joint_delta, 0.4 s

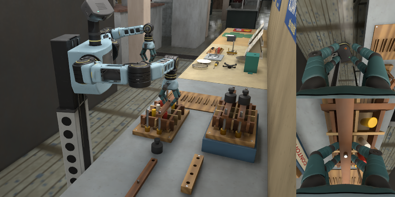R joints 95 24 -95 97 -85 86 89, 450 -34 129, -1 1 -100, -96 27 1, 21, tips 19 -19 129, 19 19 130, -19 19 130, -19 -19 130. L joints 79 117 -65 120 -78 101 -16, 272 498 217, 0 0 -100, 94 -35 0, 28, tips 18 22 131, 19 -22 131, -19 -22 131, -19 21 131. Torso joints 684. Base. Camera 488 -1312 693, -11 91 -39, 99 12 0

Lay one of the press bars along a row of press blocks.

R489500492502488488502485t500520491i500468482m500467482r500533482 Lt500500500i500500500m500500500r500500500 B500500500
